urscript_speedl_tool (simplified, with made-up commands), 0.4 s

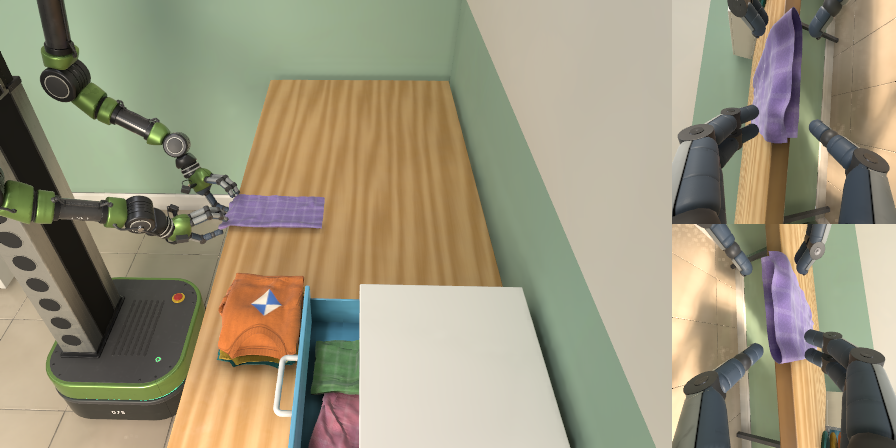R -344 983 1079, 84 28 46, 32 -95 -1, 45, tips 0 -32 145, 12 30 146, -12 30 146. L -331 992 1193, 82 28 -51, -32 95 1, 55, tips 0 37 145, 12 -36 147, -12 -35 147. Base. Camera 1765, -1 67 74, 100 1 0

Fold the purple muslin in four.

right: speedl(in_tool([0.000, 0.023, 0.021, 0.00, 0.00, 0.00]), a=5)
right: rq_move(163)
right: set_thumb([0.000, 0.000, 0.000])
right: set_index([0.000, 0.000, 0.000])
right: set_middle([0.000, 0.000, 0.000])
left: speedl(in_tool([0.002, -0.022, 0.002, 0.00, 0.00, 0.00]), a=5)
left: rq_move(153)
left: set_thumb([0.000, -0.011, 0.000])
left: set_index([0.000, 0.008, 0.000])
left: set_middle([0.000, 0.008, 0.000])
set_base([0.000, 0.000, 0.000])
